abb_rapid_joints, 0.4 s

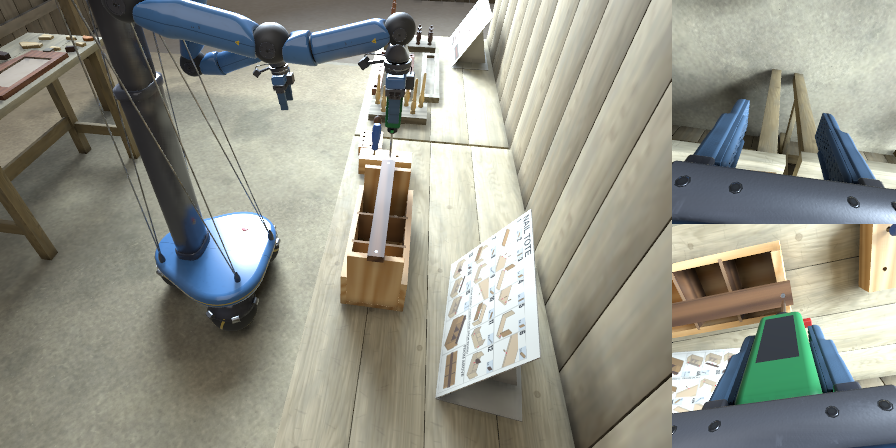R joints -3 69 36 0 -103 3, 754 -182 385, 3 0 -100, 0 100 0, 46. L joints 5 -21 131 0 -103 -5, 324 238 159, 12 2 -99, 0 100 2, 65. Torso joints 756. Base. Camera 780 -1255 993, -13 71 -69, 99 17 -1
T_ROB_R: MoveAbsJ [-2.9,68.8,36.1,0.1,-103.2,2.9], vmax, fine, tool0;
T_ROB_R: g_MoveTo 46.1;
T_ROB_L: MoveAbsJ [5.0,-20.7,130.7,-0.3,-103.1,-4.9], vmax, fine, tool0;
T_ROB_L: g_MoveTo 65.3;
Set_torso [755.8];
Set_base [0.0,0.0,0.0];

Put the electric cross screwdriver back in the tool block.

T_ROB_R: MoveAbsJ [-2.9,69.4,37.2,0.1,-104.9,2.9], vmax, fine, tool0;
T_ROB_R: g_MoveTo 36.2;
T_ROB_L: MoveAbsJ [5.0,-20.7,130.7,-0.3,-103.0,-5.0], vmax, fine, tool0;
Set_base [-0.1,0.0,0.0];
